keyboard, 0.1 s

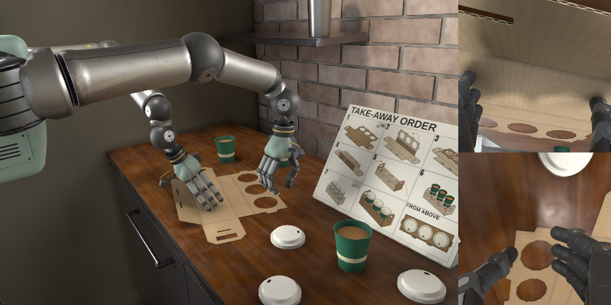R 105 468 940, -11 99 -6, -88 -12 -45, 40, tips 0 -30 145, 23 28 146, 0 28 146, -23 28 147. L -118 531 1040, 43 89 11, -35 6 93, 126, tips 0 77 144, 23 -76 146, 0 -74 147, -23 -74 147. Base. Camera 1452, -3 36 93, 100 8 0

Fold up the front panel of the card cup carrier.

L> r1 thumb 0 -1 1
